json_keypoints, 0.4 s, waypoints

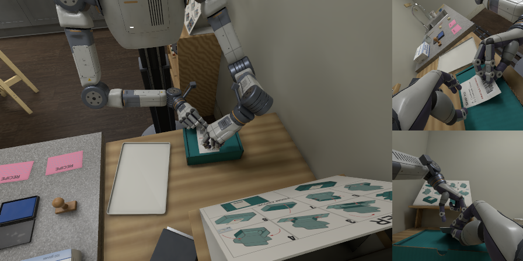R 432 149 97, 75 55 -37, 58 -28 77, 0, tips 15 40 124, 24 50 126, 6 55 123, -10 43 56, -22 42 51. L 519 167 114, 0 1 -100, -9 100 1, 42, tips 15 -19 124, 24 -75 125, 6 -75 125, -10 -40 66, -22 -40 59. Base. Camera 899 -7 747, -57 15 -81, 23 97 2
{"right": {"points": [342.4, 82.5, 141.4, 426.6, 151.5, 89.8, 438.1, 146.0, 105.2], "thumb": [15.5, 40.2, 124.2], "index": [23.8, 49.6, 125.5], "middle": [5.8, 54.8, 122.9], "ring": [-10.0, 42.6, 55.8], "little": [-21.9, 42.0, 51.0]}, "left": {"points": [518.6, 166.0, 234.4, 516.0, 197.6, 114.6, 521.6, 136.3, 114.1], "thumb": [15.0, -18.5, 124.2], "index": [23.8, -75.1, 125.2], "middle": [6.1, -75.1, 125.4], "ring": [-9.7, -39.8, 65.5], "little": [-21.6, -39.6, 59.2]}, "base": [0.0, 0.0, 0.000]}

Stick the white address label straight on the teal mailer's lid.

{"right": {"points": [342.5, 83.0, 141.3, 426.6, 151.9, 89.6, 438.2, 146.5, 105.0], "thumb": [18.9, 48.0, 121.9], "index": [22.3, 45.0, 123.7], "middle": [5.7, 51.2, 121.6], "ring": [-10.0, 42.4, 56.0], "little": [-21.5, 42.1, 51.2]}, "left": {"points": [512.8, 145.0, 209.5, 510.3, 176.3, 89.7, 515.9, 115.0, 89.4], "thumb": [15.0, -18.3, 124.3], "index": [23.7, -75.5, 125.1], "ring": [-9.7, -39.9, 65.2], "little": [-21.5, -39.6, 59.3]}, "base": [0.0, 0.1, 0.000]}
